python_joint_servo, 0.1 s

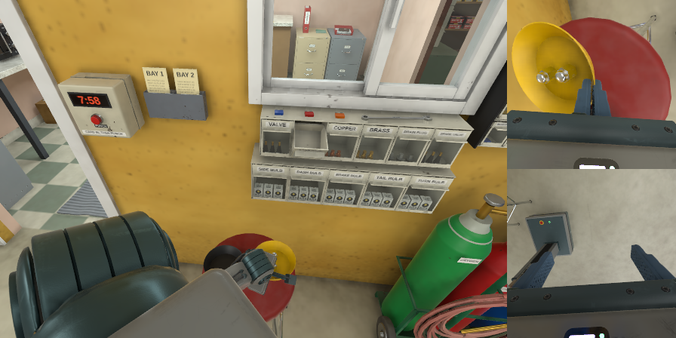R joints 24 116 107 121 -105 16, 353 -531 1421, 0 0 -100, 0 -100 0, 110. L joints -17 19 109 5 -71 -55, 405 378 767, 35 18 -92, -82 -42 -39, 3. Torso joints 852. Camera 105 66 1573, 48 61 -63, 78 -62 0
right.servo_j([0.415, 2.025, 1.872, 2.120, -1.841, 0.280])
right.gripper.move(0.110)
left.servo_j([-0.304, 0.330, 1.900, 0.085, -1.246, -0.954])
left.gripper.move(0.003)
torso.move(0.852)

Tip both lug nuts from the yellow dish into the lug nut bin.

right.servo_j([0.418, 2.022, 1.872, 2.118, -1.843, 0.281])
left.servo_j([-0.301, 0.372, 1.994, 0.135, -1.320, -0.946])
left.gripper.move(0.000)
